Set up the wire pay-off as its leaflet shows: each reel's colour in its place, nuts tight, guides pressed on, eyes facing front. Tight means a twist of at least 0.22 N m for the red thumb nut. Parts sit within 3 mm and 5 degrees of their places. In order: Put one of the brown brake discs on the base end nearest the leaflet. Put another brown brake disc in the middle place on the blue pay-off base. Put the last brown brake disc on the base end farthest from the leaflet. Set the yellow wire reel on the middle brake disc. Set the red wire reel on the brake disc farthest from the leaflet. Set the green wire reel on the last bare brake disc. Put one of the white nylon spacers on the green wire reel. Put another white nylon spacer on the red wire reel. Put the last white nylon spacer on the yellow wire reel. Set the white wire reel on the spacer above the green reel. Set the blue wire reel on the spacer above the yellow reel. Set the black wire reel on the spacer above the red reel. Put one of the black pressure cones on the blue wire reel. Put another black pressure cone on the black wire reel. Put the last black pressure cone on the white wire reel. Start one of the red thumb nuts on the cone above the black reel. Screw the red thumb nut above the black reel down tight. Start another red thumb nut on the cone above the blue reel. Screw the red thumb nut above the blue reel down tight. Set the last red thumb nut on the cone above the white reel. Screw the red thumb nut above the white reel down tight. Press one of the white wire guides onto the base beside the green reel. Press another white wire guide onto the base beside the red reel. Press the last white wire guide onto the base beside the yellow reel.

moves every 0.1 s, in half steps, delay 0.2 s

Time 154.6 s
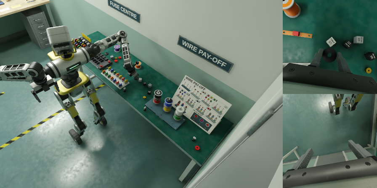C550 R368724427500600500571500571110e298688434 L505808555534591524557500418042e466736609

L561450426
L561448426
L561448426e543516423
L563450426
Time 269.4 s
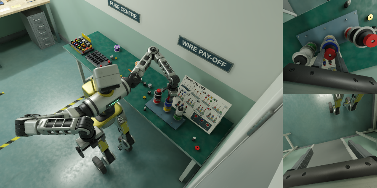C550 R448724346500600500572500570110e379687354 L567788480500600500500500600032e530723541

L498500500500576500500
L502500498500546500500
L500500498502522500500
hold
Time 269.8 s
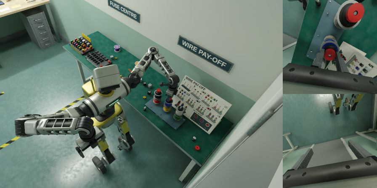C550 R448724346500600500572500570110e379687354 L567788480500600500557500582034e530724541

hold
L500500498500502500515
hold
hold
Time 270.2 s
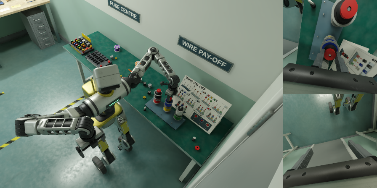C550 R448724346500600500572500570110e379687354 L567788480500600501562500578037e530724541

hold
L500494502
L498470500
L495444492498498502500
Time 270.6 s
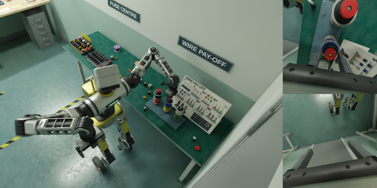C550 R448724346500600500572500570110e379687354 L567788480500600501563500578048e530724541

L486422475498494502503
L483416457502484502500
L496444434504462504500
L519480417503440508500
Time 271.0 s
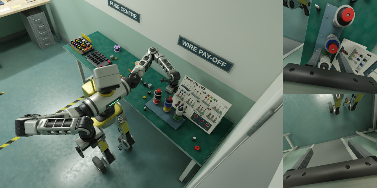C550 R448724346500600500572500570110e379687354 L564773475499600500558500581051e533725539

L537518414503430510500
L547544421501426510500
L551556425501424510500
L553558425500424508500
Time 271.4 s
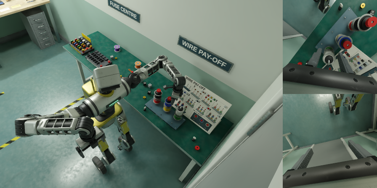C550 R448724346500600500572500570110e379687354 L571775457492600501514500599051e552735524

L553558423498426508500e538534436
L555558423498426508500
L555558423496424508500
L555560423494424508500
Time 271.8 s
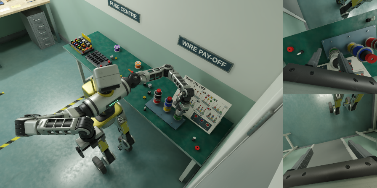C550 R448724346500600500572500570110e379687354 L582787441486599494460500591051e560743509

L557558421494424506500
L559556422494426504500
L559558422492426501500
L561558424490424501500
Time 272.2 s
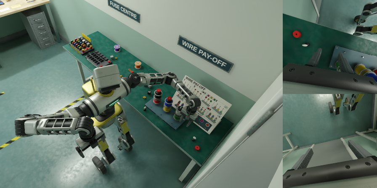C550 R448724346500600500572500570110e379687354 L593799424487598483417499556051e564751495

L563558424490424501500
L563558424490424499500
L563556426490426497500
L561554430490428495500
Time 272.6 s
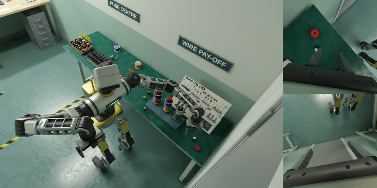C550 R448724346500600500572500570110e379687354 L607813405499596471400498497051e565758481

L552544443492440496500
L539530458494456496500
L523514479496476496500
L510504495
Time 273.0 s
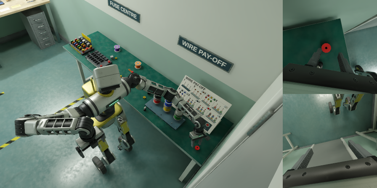C550 R448724346500600500572500570110e379687354 L616821394512594469409498459051e563761467

hold
hold
hold
hold
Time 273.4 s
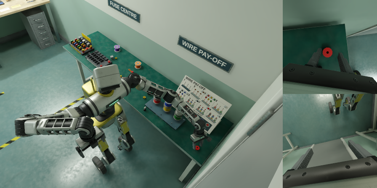C550 R448724346500600500572500570110e379687354 L617822394514594469409499458051e562762466

L506514502500500498500
L510528507
L506532504502500498500
L502528502
L500518500
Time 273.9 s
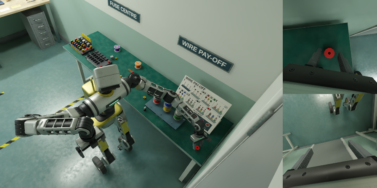C550 R448724346500600500572500570110e379687354 L618826395515594469409500458051e562763464

hold
hold
L500498500498500500460
L500498500500500500460
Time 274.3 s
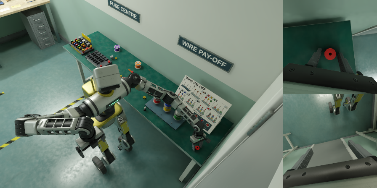C550 R448724346500600500572500570110e379687354 L618828395515594469409501458051e561764463

L500500500500498500460
hold
L500500500500500500500
hold
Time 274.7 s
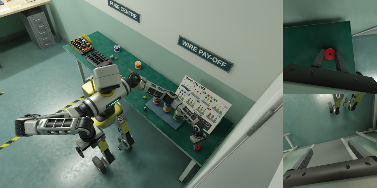C550 R448724346500600500572500570110e379687354 L618828395515594469409501458033e561764464

hold
L498472506500498500500
L493444514500496502500
L484424533500488502500
L471418550500480502500
L466416562500476500500
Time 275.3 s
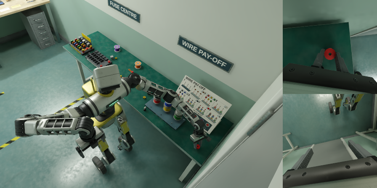C550 R448724346500600500572500570110e379687354 L617820397515594469410500455033e564761472

L464418566500476500500
L462420568500476502500
L462422570500474502500
L459428574500472502500
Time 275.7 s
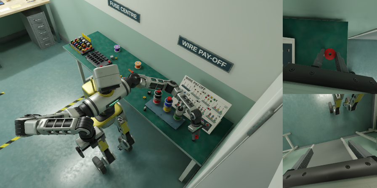C550 R448724346500600500572500570110e379687354 L610803410521594472420501441033e564754491

L457436579500470502500
L453444585502468502500
L450452589502466502500
L450464591500464500500
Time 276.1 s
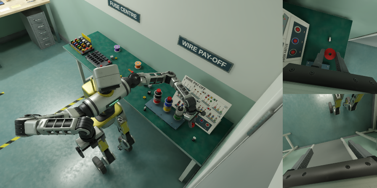C550 R448724346500600500572500570110e379687354 L601788426526594477434500425033e561746508

L448472595500464500500
L446480597500464502500
L448488593500464502500
L457496575500470502500
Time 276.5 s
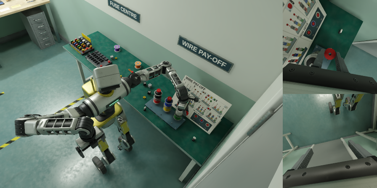C550 R448724346500600500572500570110e379687354 L589780449532594485458500409033e550734525

L468500556502480502500e456470535
L484500529502490502500
L495500510500496500500
hold
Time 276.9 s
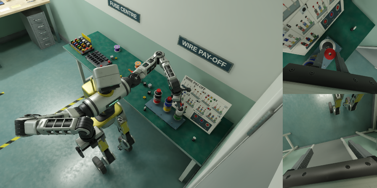C550 R448724346500600500572500570110e379687354 L582779461533594491473500404033e540727534

hold
L516504495497500488500
L531508490494500476500
L529514490494500474500
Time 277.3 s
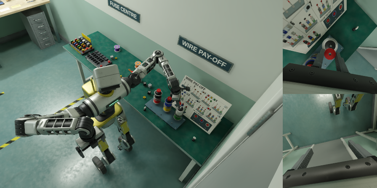C550 R448724346500600500572500570110e379687354 L583779461534594491474500403033e540726535

L521520491495500480500
L512524495497500490500
L504524498
L500516502
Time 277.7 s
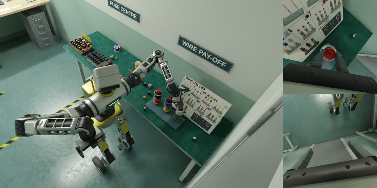C550 R448724346500600500572500570110e379687354 L588783459549586487474500403033e540726535

hold
hold
hold
L496506504
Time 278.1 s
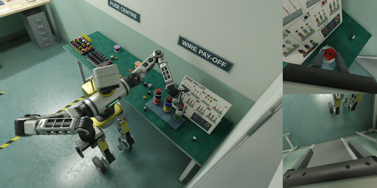C550 R448724346500600500572500570110e379687354 L589784459551585486474500403033e540726535

L496500506
L498506504
L500510502500500500500
L500510500
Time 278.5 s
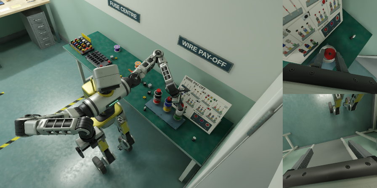C550 R448724346500600500572500570110e379688354 L588784460549586487474500403033e539725535

L500504500
hold
hold
L500506500
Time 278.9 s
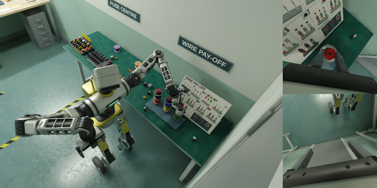C550 R448724346500600500572500570110e379687354 L588785460549586487474500403033e539725535

L500512500500500500513
L500510500
L500504500500500502500
L500500500501500508500
L500500500505500516500
